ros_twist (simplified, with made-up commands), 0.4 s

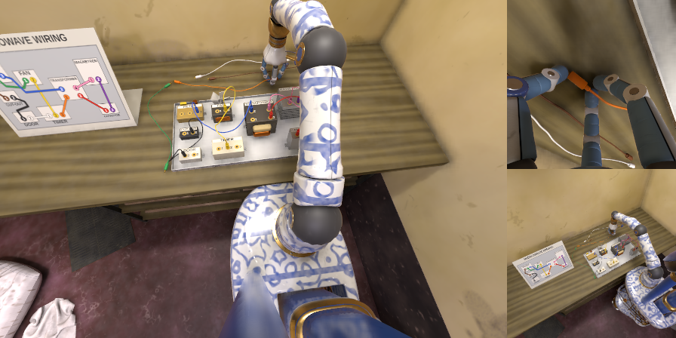R 659 -13 866, -2 4 -100, -44 89 5, 25, tips 0 -40 146, 10 6 147, -10 6 147. Base. Head -7 66. Camera -1 144 1456, 41 -5 -91, -12 -99 0

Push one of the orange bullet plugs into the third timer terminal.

twist: {linear: {x: 0.000, y: 0.000, z: 0.000}, angular: {x: 0.00, y: 0.00, z: 0.00}}
gripper: {position: 0.020}
thumb: {thumb_x: 0.000, thumb_y: 0.002, thumb_z: 0.002}
index: {index_x: 0.000, index_y: 0.000, index_z: 0.000}
middle: {middle_x: 0.000, middle_y: 0.000, middle_z: 0.000}
cmd_vel: {linear: {x: 0.000, y: 0.000}, angular: {z: 0.000}}
head: {pan: 0.00, tilt: 0.00}
